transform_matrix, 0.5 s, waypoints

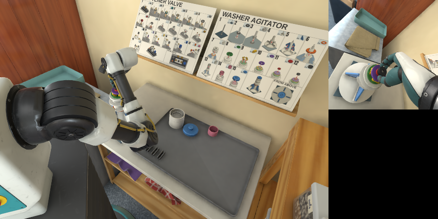R 468 -283 278, 0 0 -100, 92 40 0, 27, tips 15 30 125, 24 72 126, 7 72 125, -10 40 66, -21 39 59. Base. Camera -299 -286 820, 70 -22 -68, -27 -96 3
matrix: -0.401 0.916 0.000 0.468 0.916 0.401 0.002 -0.283 0.001 0.001 -1.000 0.278; gripper: 0.027; thumb: 0.015 0.030 0.125; index: 0.024 0.072 0.126; middle: 0.007 0.072 0.125; ring: -0.010 0.040 0.066; little: -0.021 0.039 0.059
base: 0.000 0.000 0.000

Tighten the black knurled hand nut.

matrix: -0.107 0.994 0.001 0.467 0.994 0.107 0.001 -0.282 0.001 0.001 -1.000 0.278; gripper: 0.007; thumb: 0.021 0.072 0.102; index: 0.021 0.049 0.118; middle: 0.005 0.050 0.117; ring: -0.010 0.040 0.061; little: -0.020 0.040 0.055
